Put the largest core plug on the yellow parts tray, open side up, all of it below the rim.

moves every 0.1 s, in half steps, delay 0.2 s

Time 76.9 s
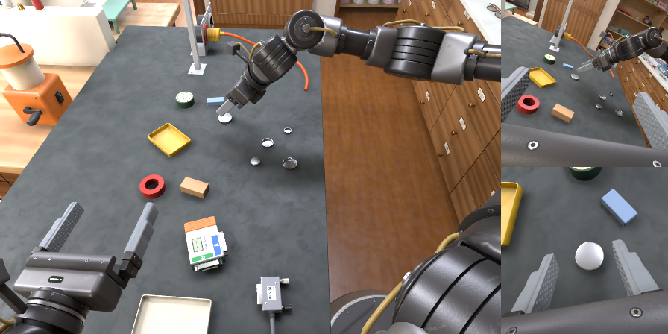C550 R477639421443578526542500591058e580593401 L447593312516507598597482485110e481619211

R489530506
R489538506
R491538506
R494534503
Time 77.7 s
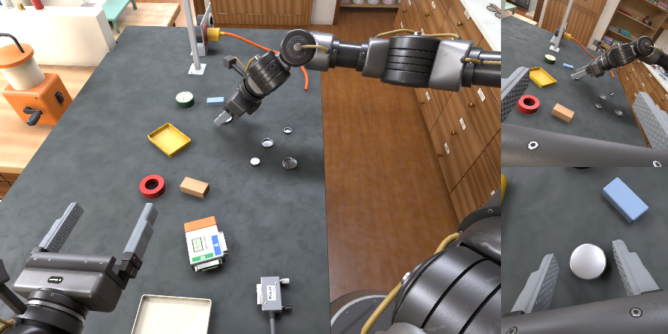C550 R475650422443578526541500591058e577595398 L447593312516507598597482486110e481619211

R500502498500500500460
R500502500500500500460
R500500500500500500490
R500500500500500500490
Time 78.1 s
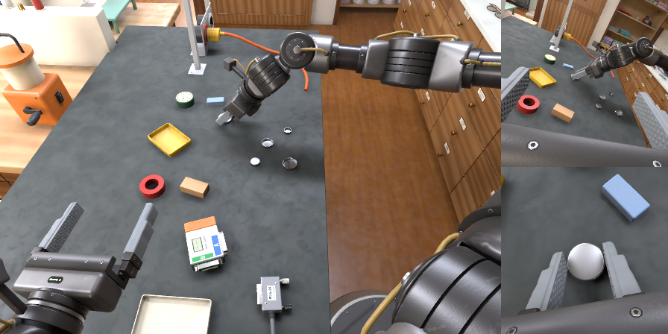C550 R474650422443578526541500591039e577595397 L447593312516507598597482485110e481619211

R500500500500500500490
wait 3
R500484502494500503500 L503500516502502500500
R500470502489502508500 L506502531504504501500
R500460502478502514500e520506521 L509502547506508501500
R502466500471500518500 L510502557509508503500
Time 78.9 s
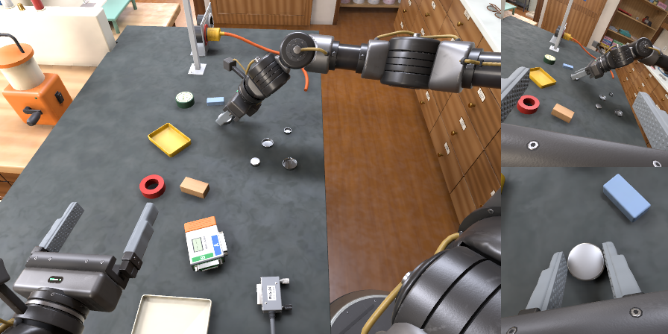C550 R474648422442578524542503591038e578595399 L448593314517506598597482484110e480620213

R502466502467502522500 L510502567511510502500
R502466500465502523500 L511504573513510502494
R502464500463502523500 L512504575513512502500
R502464500463500523500 L512506575513510502489
